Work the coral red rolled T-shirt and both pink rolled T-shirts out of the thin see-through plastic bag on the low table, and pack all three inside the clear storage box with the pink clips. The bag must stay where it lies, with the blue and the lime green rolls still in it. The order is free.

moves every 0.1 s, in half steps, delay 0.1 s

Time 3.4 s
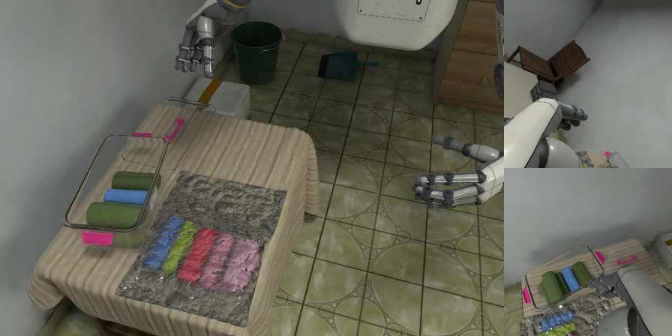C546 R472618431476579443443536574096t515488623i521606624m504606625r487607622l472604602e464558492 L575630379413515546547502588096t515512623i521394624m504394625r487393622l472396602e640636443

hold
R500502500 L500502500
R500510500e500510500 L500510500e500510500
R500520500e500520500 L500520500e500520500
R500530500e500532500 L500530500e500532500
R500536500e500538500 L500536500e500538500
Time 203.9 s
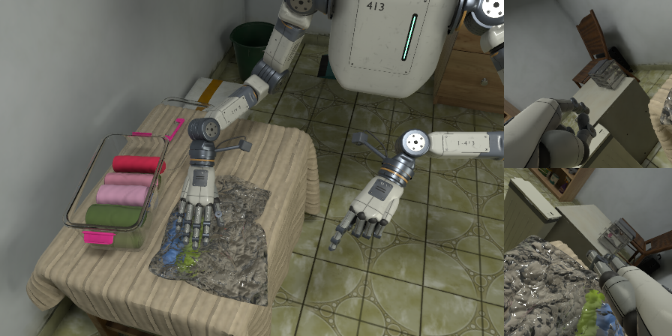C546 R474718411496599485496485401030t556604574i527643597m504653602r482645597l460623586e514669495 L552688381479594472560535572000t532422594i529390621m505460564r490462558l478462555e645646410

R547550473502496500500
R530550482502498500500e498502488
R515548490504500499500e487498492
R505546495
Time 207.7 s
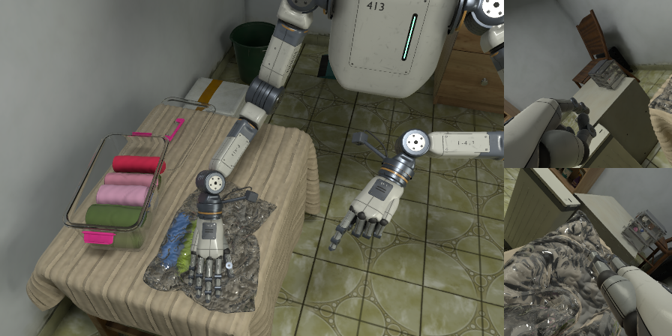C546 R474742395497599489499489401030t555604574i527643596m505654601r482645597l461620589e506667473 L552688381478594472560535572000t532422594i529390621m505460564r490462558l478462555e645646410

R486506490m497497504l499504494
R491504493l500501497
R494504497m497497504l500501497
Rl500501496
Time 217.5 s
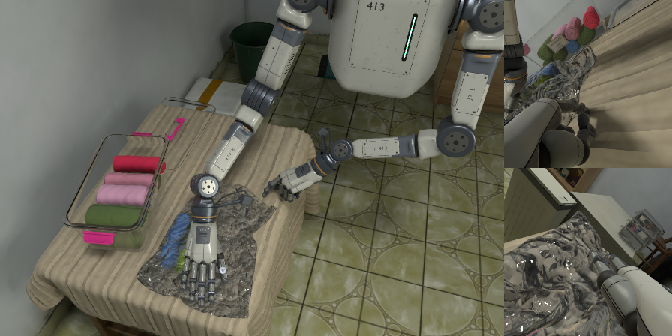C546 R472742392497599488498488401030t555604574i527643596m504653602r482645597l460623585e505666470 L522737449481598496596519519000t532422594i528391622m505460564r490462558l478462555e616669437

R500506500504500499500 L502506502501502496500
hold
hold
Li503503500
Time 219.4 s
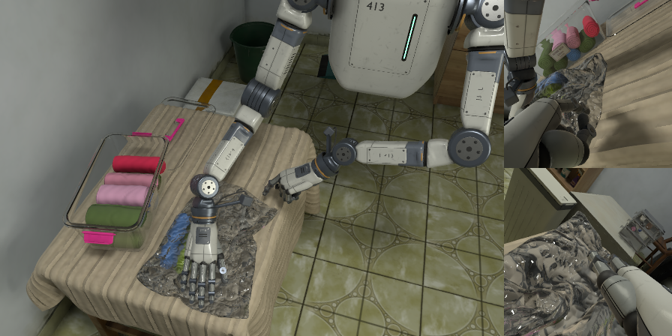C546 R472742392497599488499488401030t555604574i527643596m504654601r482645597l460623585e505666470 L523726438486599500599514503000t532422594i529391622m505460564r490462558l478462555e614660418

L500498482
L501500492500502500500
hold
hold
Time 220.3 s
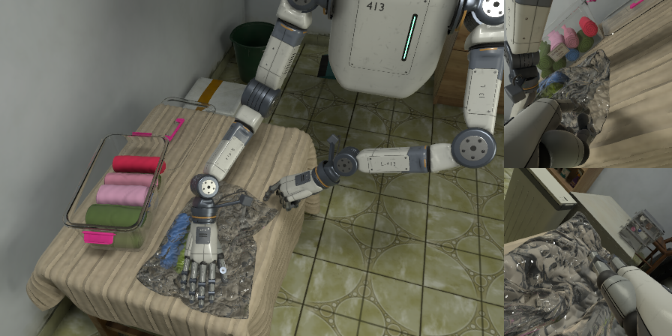C546 R472742392497599488499488401030t555604574i527643596m504654602r482645597l460623585e505666470 L523726433487599501599513497000t532422594i529391622m505460564r490462558l478462555e613656412

Lt508496499i500491496m500502512r500502503
Lt517489495i499481490m500488545r500500527l501503509
Rm500496505 Lt520482489i498473481m499437560r497467559l495488539
Lt515479482i497479483m499392527r493409547l484445547
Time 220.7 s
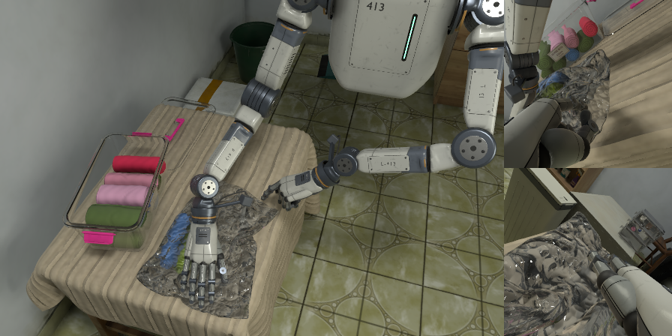C546 R472742392497599488499488401030t555604574i527643596m504653601r482645597l460623585e505666470 L523726433487599501599513497000t541418594i529381617m505462582r490466566l478463557e613656412

Lt507484482m499407496r493398511l479416519
Rm500496505 Lt501491488i500494493r496433484l486431491
Lt498497497i500496496m500488490l497467481
Lm500492492r500491492l501490491
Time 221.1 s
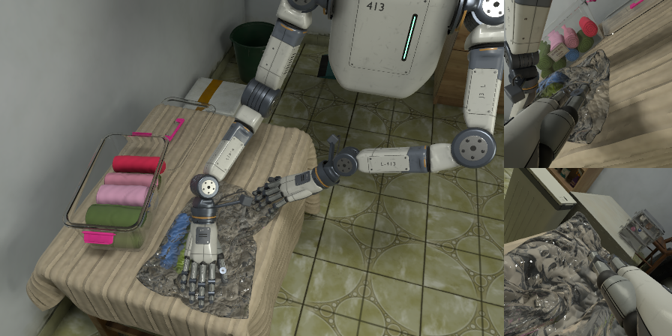C546 R472742392497599488498488401030t555604574i527643596m504653602r482645597l460623585e505666470 L523726433487599501599513497025t557396573i527358599m504354609r483363605l459384591e613656412

Lt499500500i500499499r500493493l501496496
Lt499500501
L500502500
L500508500e494496497
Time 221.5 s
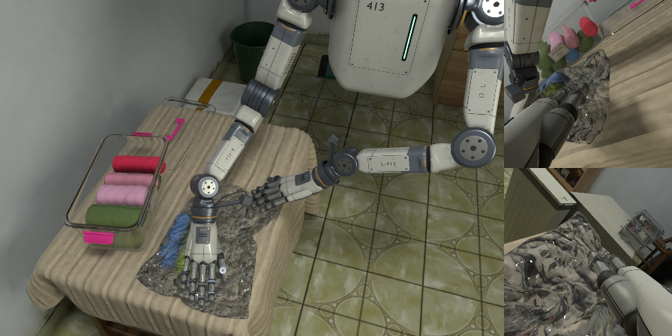C546 R472742392497599488498488401030t555604574i527643596m505653602r482645597l460623585e505666470 L523726433487599501599513497029t556396574i527357597m504347602r483356598l460378585e613656412

L500518500t501500500e492500501
L500528498e493508511
L500536500
Rm499496505 L500540498
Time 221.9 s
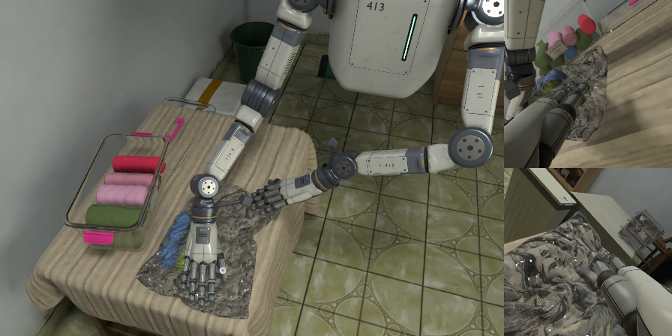C546 R472742392497599488498488401030t555604574i527643596m505653602r482645597l460623585e505666470 L523729433487599501599513497030t557397575i527356597m504347602r483355598l460377585e612656413

L500540500t498499500
L500540500
L500534500
Rm499496504 L500524498t501500500
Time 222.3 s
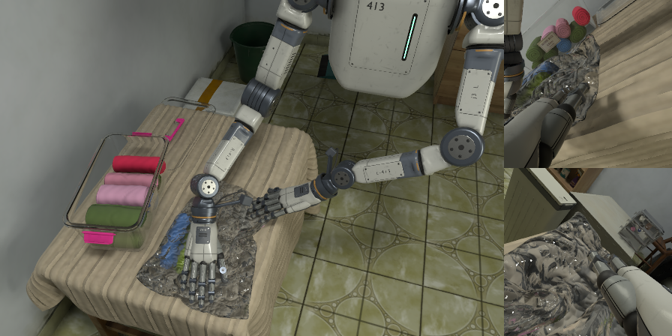C546 R472742392497599488498488401030t555604574i527643596m504653602r482645597l460623585e505666470 L523738433487599501599513497030t556396575i527357597m504347602r483355598l460377585e609659417

L502516498
hold
L500502500498500500500t499500500
Lt498499500
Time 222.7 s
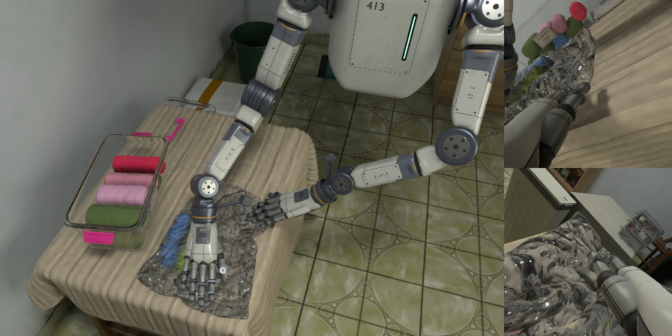C546 R472742392497599488498488401030t555604574i527643596m504653602r482645597l460623585e505666470 L523741433487599501599513497030t557397574i527356597m504346601r483355598l460377585e608660419

Rm499495504
Lt500499500
Lt500500499
L500504500t501500500
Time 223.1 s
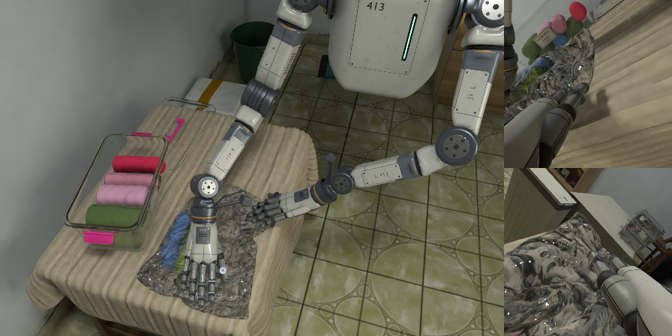C546 R472742392497599488499488401030t555604574i527643596m504653602r482645597l460623585e505666470 L523741433487599500599513497030t556396574i527356597m504346602r483355598l460377585e609661420

L500506500t499500500
Rm500496505 L500506500
L500506500t499500500
L500506500t498499500
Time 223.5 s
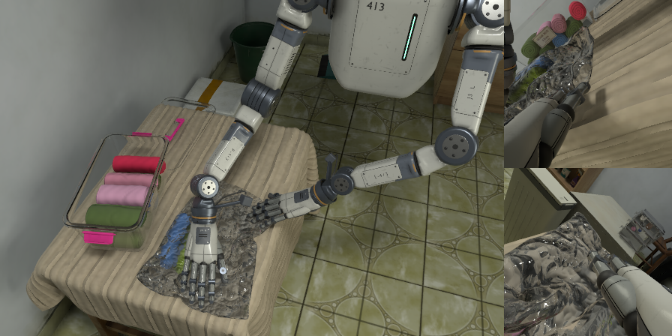C546 R472742392497599488499488401030t555604574i527643596m504653601r482645597l460623585e505666469 L523742433487599500599513497031t557397574i527356597m504346601r483355597l460377585e608661420

Rm500496505 L500506500
Lm500502502
L500504502t501501500m500503503
L499506504t501500500
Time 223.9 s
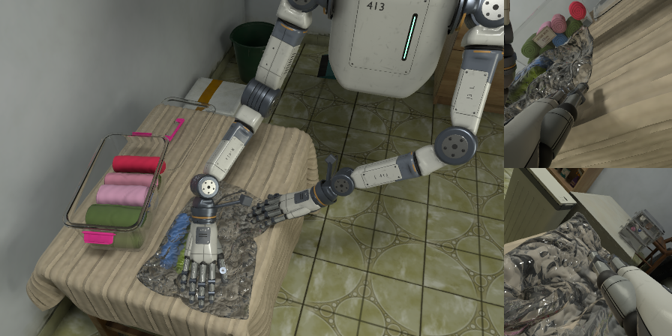C546 R472742392497599488498488401030t555604574i527643596m504653602r482645597l460623585e505666470 L523743433486599500599514497030t555396574i527356597m504345600r483355597l460377585e608661421

L497506508m501503504
L496504515
L495506521
L493506523m503504505r499500500
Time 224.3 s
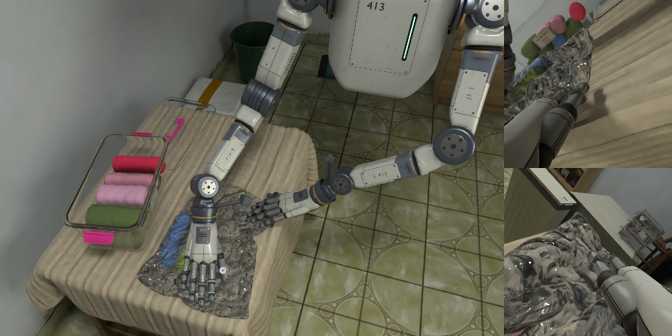C546 R472742392497599488498488401030t555604574i527643596m504653602r482645597l460623585e505666470 L522743434485599500599515498030t556396574i526356596m503345600r483355597l460377585e608662422

L493506523i501501501
L493506525m504505506r500500501
L494506527
L494506527m505506506
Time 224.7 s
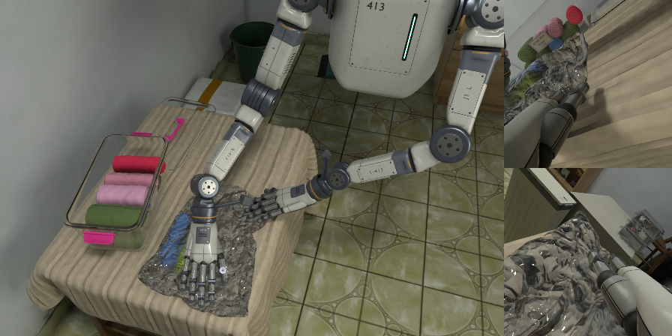C546 R472742392497599488498488401030t555604574i527643596m504653602r482645597l460623585e505666470 L520743438485599500599515498030t556396574i527356597m502345600r482354597l460377585e607664426

L494506527r500500499
L496506527501502496500m506506506r500499498
L496506529m507506507
L494506527m508506507r501499498
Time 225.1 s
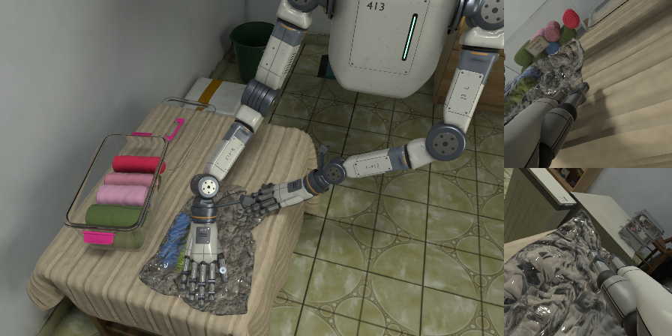C546 R472742392497599488498488401030t555604574i527643596m505653602r482645597l460623585e505666470 L518743443485599500599515499030t556396574i527357597m501346600r482355598l460377585e607665429

L494506527
L497508521m508507507r501499497
L500508514m508507507
Rm499497504 Lr501499496
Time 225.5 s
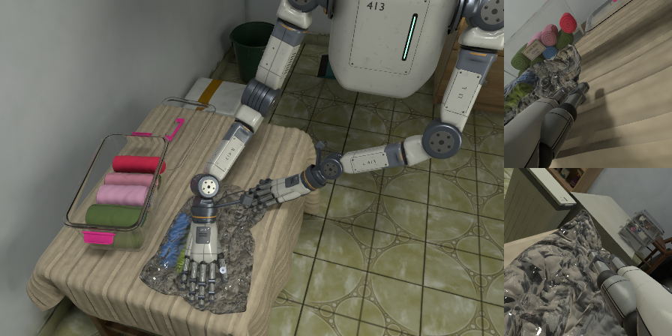C546 R472742392497599488498488401030t555604574i527643596m505653602r482645597l460623585e505666470 L517743447484599500599516499029t556396574i527357597m503346601r482356599l460377585e606667432

hold
Lr501498495
Lr500500501
Rm499497503 Lm505507507r500500501
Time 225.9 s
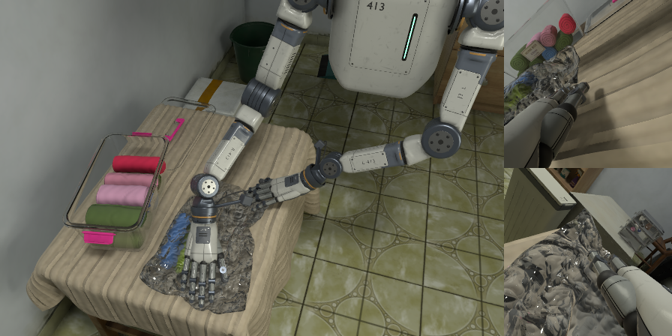C546 R472742392497599488498488401030t555604574i527643596m505653602r482645597l460623585e505666470 L517743447484599500599516499029t556396574i527357597m505346601r483355595l460377585e605667432

Rm498497502 Lr500501503
Rm498497503
hold
hold
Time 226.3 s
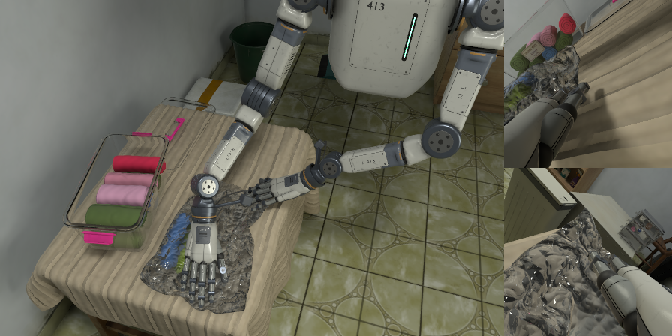C546 R472742392497599488499488401030t555604574i527643596m504653602r482645597l460623585e505666470 L517743447484599500599516499029t556396574i527357597m505346601r483354597l460377585e605667432

Lm504507508
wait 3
Rm499496503
hold
R500500500 L503502504
R500492502 L505494503m503508508
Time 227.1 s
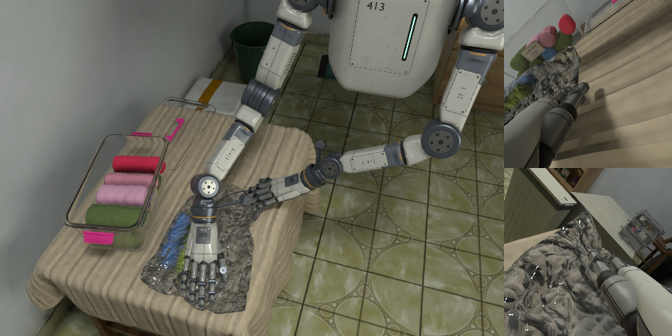C546 R472742392497599488499488401030t555604574i527643596m504653602r482645597l460623585e505666470 L517743447484599500599516499029t556396574i527357597m505346602r483355597l460377585e605667432

R500480502m499497504 L505482503m503507507
R500464500m499497504 L504466501i499500500
R500452498m500500501 L504454497m501503502
R500446500m501503497 L505446495500500500500m498496496
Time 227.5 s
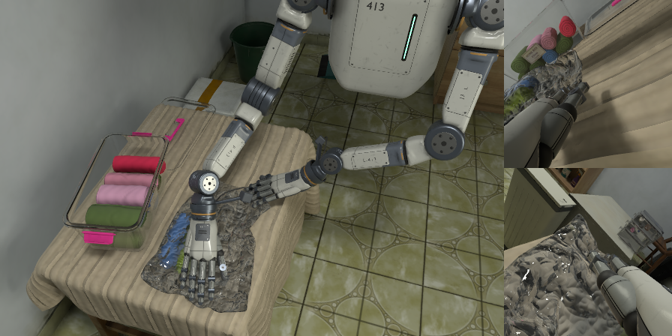C546 R472738393497599490499490401028t555604574i527643596m503650606r482645597l460623585e505667473 L517739448486599500599514498026t556396574i527357597m508353609r483355597l460377585e607666429

R499448510m501504496 L514446486498496502500m497494494
R501450524498502500500 L524446472499492504500m497494494
R502456546496502501500 L539450458499488506500
R504462570496502501500 L549452449497484508500e572488478
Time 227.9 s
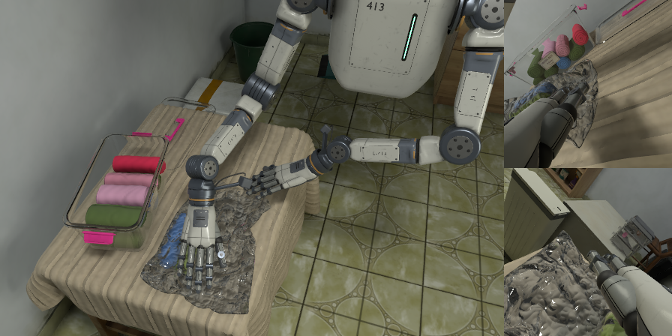C546 R472726395497599489498489401030t555604574i527643596m504653602r482645597l460623585e505668480 L521727445484599499599516501029t556396574i526357597m505348603r483355597l460377585e614664424

R504466586494504499500 L555454442495482509500
R504470590494504499500 L555454442497482508500
R503470594494504501500 L557454444497482510500
R503470596494502501500 L557454442497482510500
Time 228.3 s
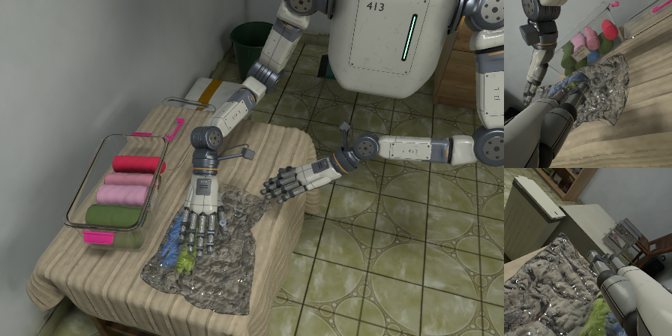C546 R472718412496599485495485401030t555604574i527643596m504653602r482645597l460623585e509667499 L532716433478597495597522513029t556396574i526357597m504347602r483355597l460377585e630661421

R503470596494502499500 L557454442497482510500
R503470594494504499500 L557452442497480508500
R503468596494504501500 L557452442495480509500
R501470595494504501500 L555454442495482511500
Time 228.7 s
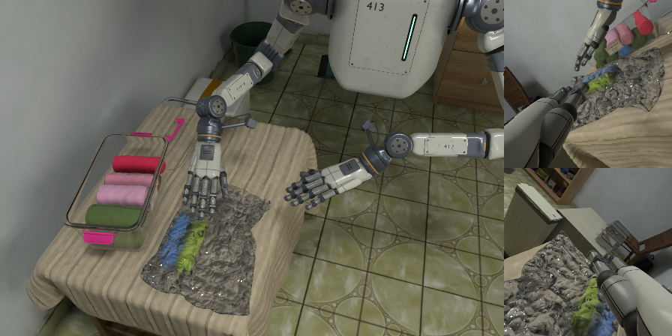C546 R473711432495598480493480402030t555604574i527643596m504653602r482645597l460623585e515661518 L544706420471595490592530526029t556396574i526357597m504347602r483355597l460377585e646655422

R501470595494504499500 L553456444497484510500
R503470596494504499500 L551456446497484508500e553458503
R503470593494504501500 L544462456497486506500e541462502
R502472589494504501500 L532474467499488504500
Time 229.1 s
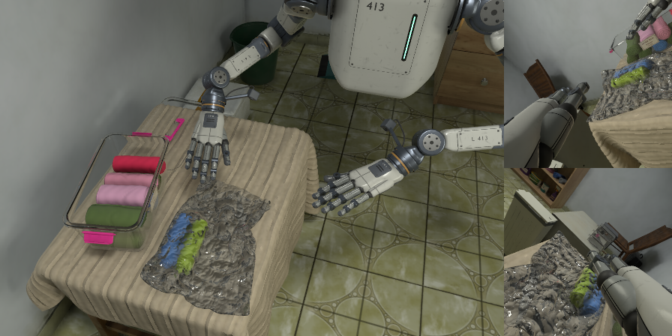C546 R474704452494597475491475404030t555604574i527643596m504653602r482645597l460623585e524651533 L555696408466593483585538536029t556396574i526357597m504347602r483355597l460377585e659647423

R502476576496504501500 L518486481
R501484554496502501500 L505494493498498502500
R500492530
R500498512 L500502500500500500500
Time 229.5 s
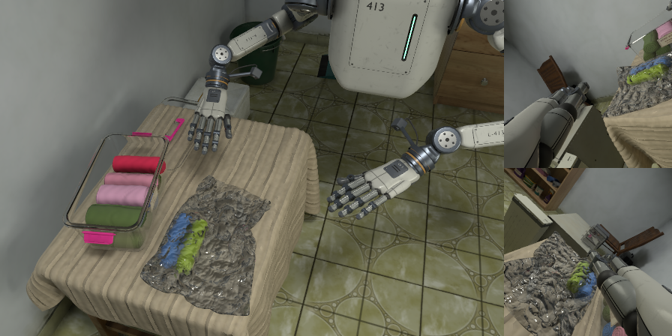C546 R474698468492596472489471405030t555604574i527643596m504653602r482645597l460623585e532644539 L560692403465591480582540541029t556396574i526357597m504347602r483355597l460377585e664643424

R498500502
hold
hold
hold
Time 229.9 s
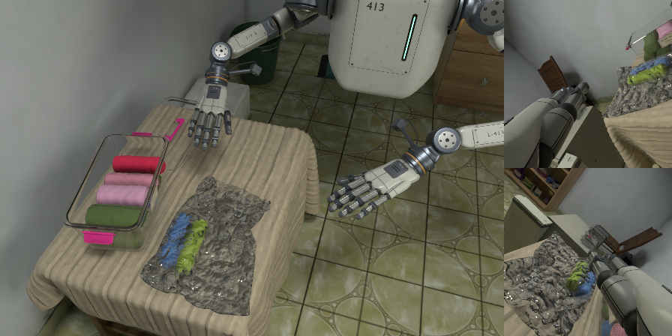C546 R474698470493596471489471405030t555604574i527643596m504653602r482645597l460623585e533644539 L560692403465591481582540541029t556396574i526357597m504347602r483355597l460377585e664643424

hold
hold
hold
hold
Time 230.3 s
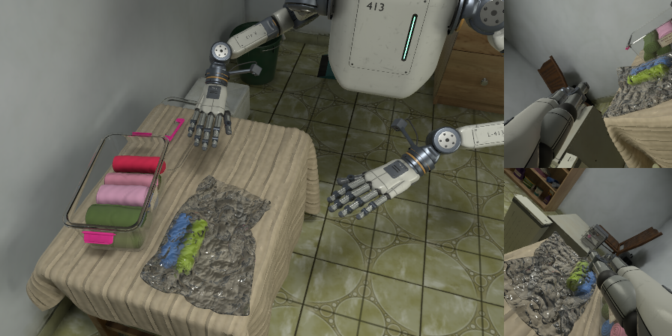C546 R474698470493596472489471405030t555604574i527643596m504653602r482645597l460623585e533644539 L560692403465591480582540541029t556396574i526357597m504347602r483355597l460377585e664643424

hold
hold
hold
hold
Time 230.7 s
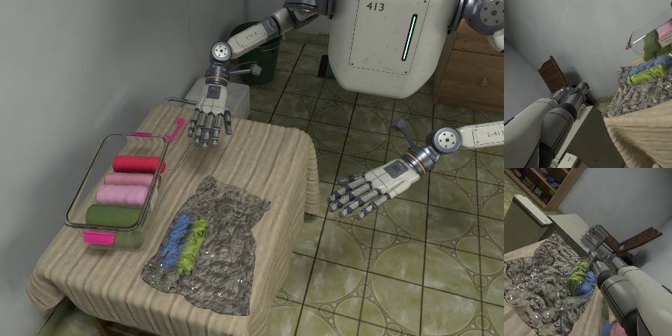C546 R474698470493596472489471405030t555604574i527643596m504653602r482645597l460623585e533644539 L560692403465591480582540541029t556396574i526357597m504347602r483355597l460377585e664643424

done
